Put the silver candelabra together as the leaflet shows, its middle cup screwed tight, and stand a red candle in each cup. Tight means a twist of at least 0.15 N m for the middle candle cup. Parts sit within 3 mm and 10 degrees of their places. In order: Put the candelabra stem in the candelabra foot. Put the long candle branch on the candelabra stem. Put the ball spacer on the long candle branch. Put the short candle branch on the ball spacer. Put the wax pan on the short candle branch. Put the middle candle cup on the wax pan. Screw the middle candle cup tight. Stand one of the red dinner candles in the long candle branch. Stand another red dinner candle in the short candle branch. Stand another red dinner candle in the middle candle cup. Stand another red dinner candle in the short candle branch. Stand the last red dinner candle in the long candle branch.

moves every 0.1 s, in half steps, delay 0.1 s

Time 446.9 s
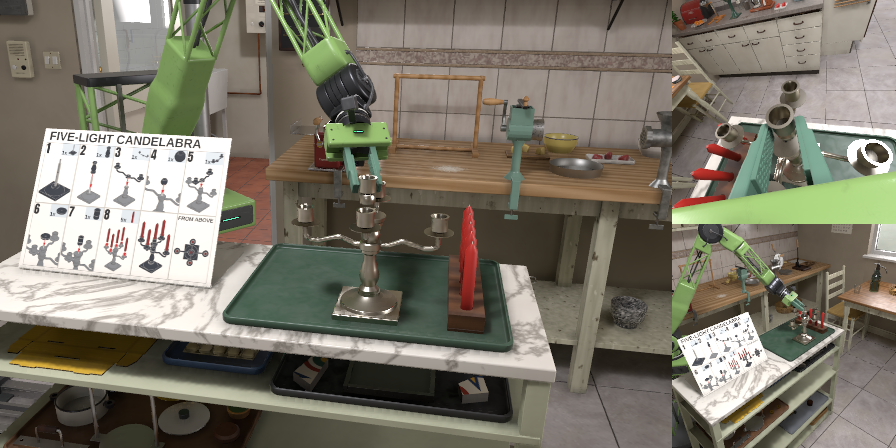C520 R513574486514554417401500483028e443456591

R502514501
R502516501
R500514500
R500512500
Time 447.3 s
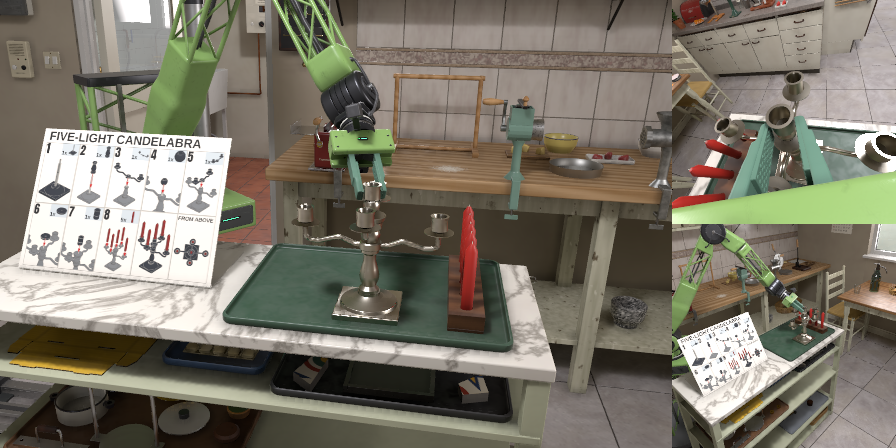C520 R514576487514554417401500483028e445457590

R500508500
hold
hold
R500500500500500500500
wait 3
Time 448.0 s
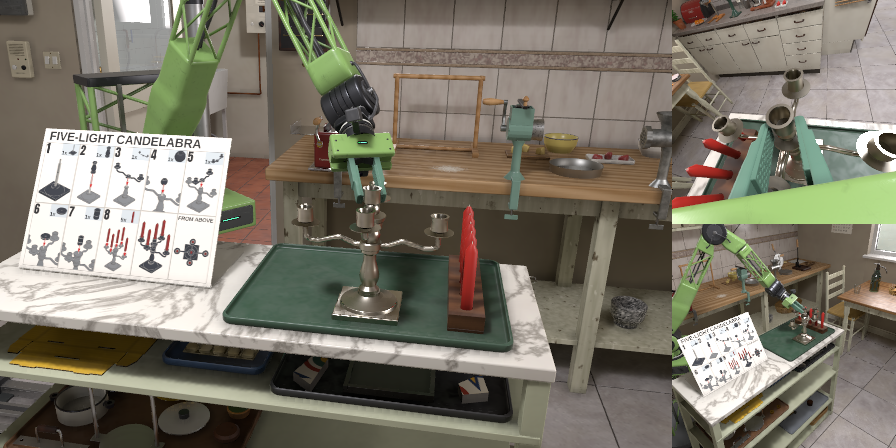C520 R514578487515553417401500483028e445458590

R500500500500500500513
hold
hold
hold
R500502500506500502500
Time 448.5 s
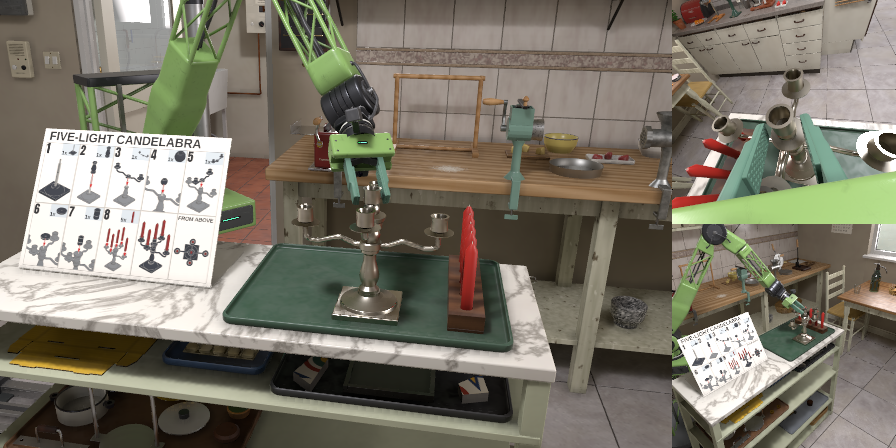C520 R514578487515553417401500483041e445458590

R500506500518496505500
R500508500527494506500
R498504499527494506500
R500502500523494505500
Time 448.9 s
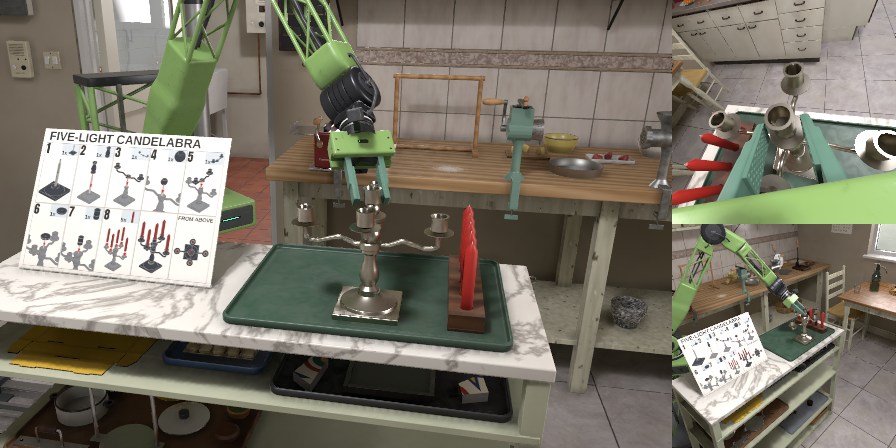C520 R514579487515563424402500481041e443457589

R500502500521496504500
R500502500521496504500
R500502500521496504500
R499502502520496506500
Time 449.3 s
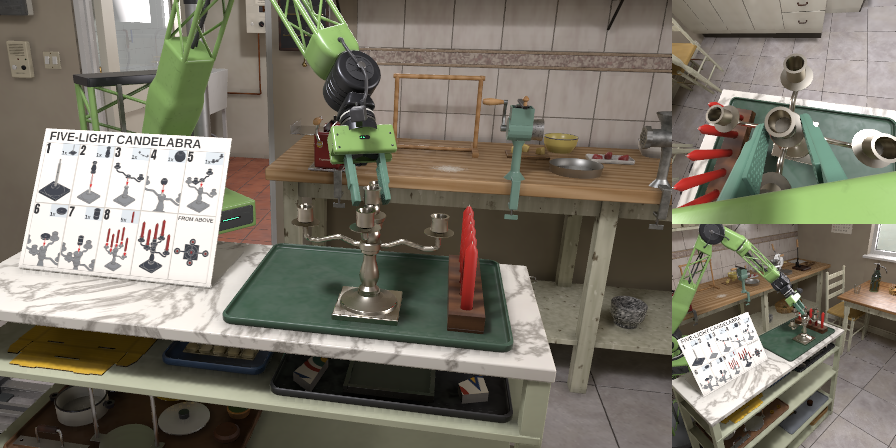C520 R514579487515576436403500477041e440456588

R501504503520496506500
R500504500520496506500
R499504502523494505500
R499504502526494507500
